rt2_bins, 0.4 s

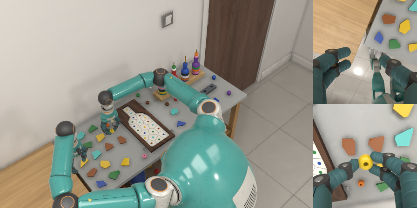R 542 -63 129, 1 1 -100, 48 87 1, 14, tips 0 -16 145, 12 16 146, -12 13 146. L 476 240 252, 0 0 -100, 0 -100 0, 45, tips 0 32 146, 12 -30 147, -12 -30 147. Base. Camera -272 726 1434, 39 -58 -71, -86 -51 -4

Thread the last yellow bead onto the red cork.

0 149 92 183 128 128 128 255 128 129 127 128 127 128 128 127 127 128 128 128 128 128 128 162 128 128 128 128 128 128 128 128 128 128 128 128
